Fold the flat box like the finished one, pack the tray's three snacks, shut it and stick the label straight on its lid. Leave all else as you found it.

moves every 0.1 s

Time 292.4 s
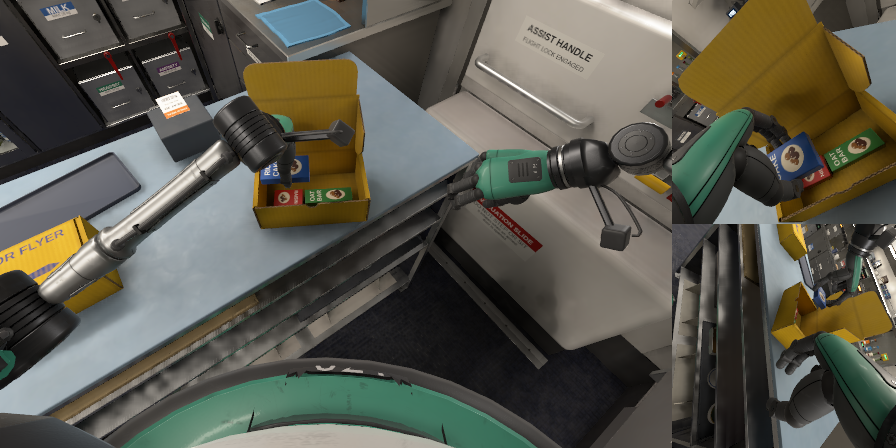C558 R559613332493594535400491502040t515520624i524574626m506574625r490540566l478539560e624546248 L477608348499600510508510401045t515486624i523427625m507426625r490457556l478459551e412587272 E504556

L537523517493500499500
L519535516492500498500
L506542510494500499500
L499540503
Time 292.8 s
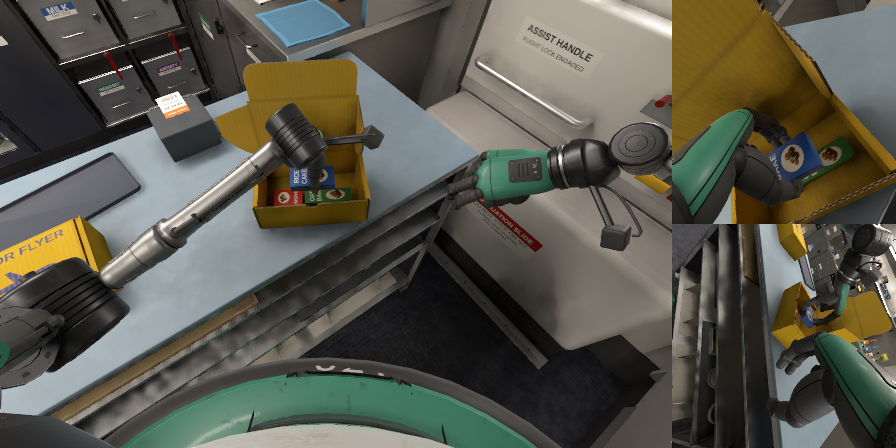C558 R559613332493594535400491502040t515520624i524574626m506574625r490540566l478539560e624546248 L488620354500600501508501400045t515486624i523427625m507426625r490457556l478459551e424589277 E504556

L497533500
L498523500
L499516500
L500508500t500495500i500502500m500502500
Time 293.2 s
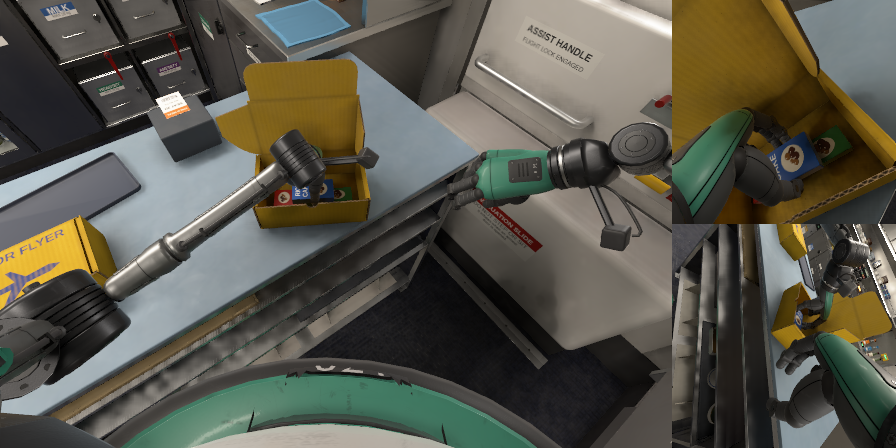C558 R559613332493594535400491502040t515520624i524574626m506574625r490540566l478539560e624546248 L488630354500600500508500400045t515486624i523427625m507426625r490457556l478459551e424591275 E504556

Lt500499500i500501500m500501500
Lt500501500i500499500m500499500
L499500500t500502500i500498500m500498500
Lt500502500i500497500m500497500
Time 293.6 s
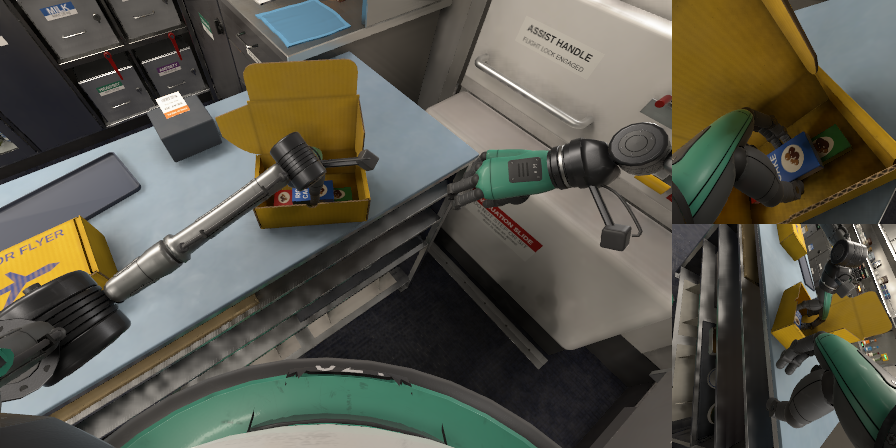C558 R559613332493594535400491502040t515520624i524574626m506574625r490540566l478539560e624546248 L488631354500600500508500400049t515489625i524425625m507424626r490457556l478459551e424591274 E504556

Lt500503500i500497500m500497500
Lt500506500i500491500m500491500r500502504l500500502
Lt500503500l500501503
Lt500501500r500502507l501502506
